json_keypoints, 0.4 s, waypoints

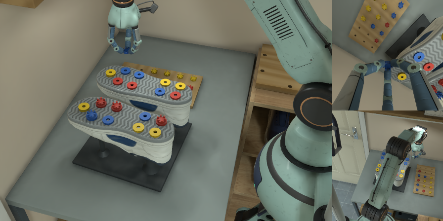R 539 -163 235, 0 -1 -100, -16 99 -1, 17, tips 0 -16 147, 15 8 147, -15 9 147. Base. Camera 144 714 895, 21 -69 -70, -95 -30 1
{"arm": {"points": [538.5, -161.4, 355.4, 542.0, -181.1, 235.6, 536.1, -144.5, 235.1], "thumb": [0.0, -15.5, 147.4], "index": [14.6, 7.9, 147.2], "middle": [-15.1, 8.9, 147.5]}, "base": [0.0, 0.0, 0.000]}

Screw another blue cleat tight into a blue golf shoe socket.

{"arm": {"points": [509.4, -11.7, 368.6, 516.5, -21.4, 248.7, 503.2, -3.4, 248.5], "thumb": [0.0, -10.7, 145.2], "index": [10.5, 5.2, 145.2], "middle": [-10.0, 5.0, 145.1]}, "base": [0.1, 0.0, 0.000]}
